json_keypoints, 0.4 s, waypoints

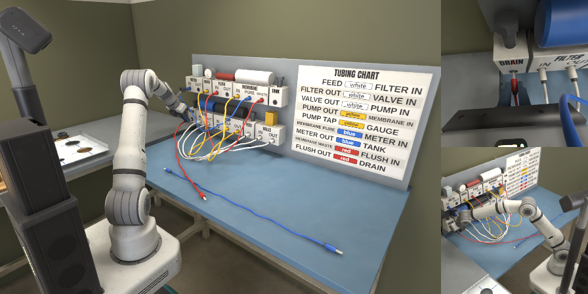R 657 393 93, 60 1 -80, 1 -100 -1, 13. Camera -255 -664 531, 68 61 -40, 66 -75 -2
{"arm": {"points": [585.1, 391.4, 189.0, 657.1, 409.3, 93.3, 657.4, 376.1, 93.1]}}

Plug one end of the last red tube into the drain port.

{"arm": {"points": [596.2, 391.7, 189.9, 668.3, 403.2, 94.0, 668.5, 382.8, 93.9]}}
